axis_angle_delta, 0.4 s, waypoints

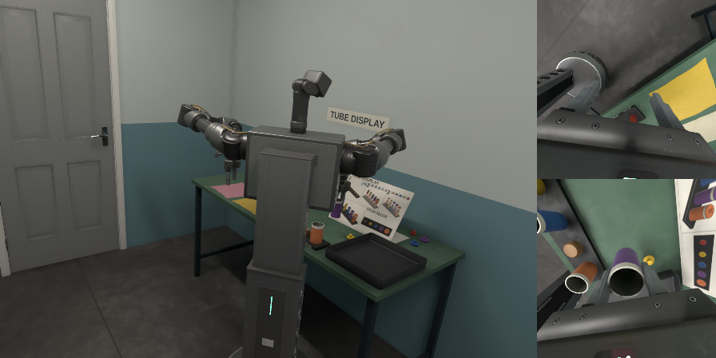R 461 -166 980, 0 0 -100, 71 -70 0, 50. L 431 400 1032, 0 0 -100, 100 1 0, 88. Base. Camera -1347 -240 1636, 93 23 -30, 26 -96 7

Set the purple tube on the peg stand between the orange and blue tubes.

right position: -7.8 13.0 -1.0; rotation: -0.03 0.00 1.00 5.9; gripper: 4.6
left position: 0.0 0.0 0.0
base: 0.0 0.0 0.0
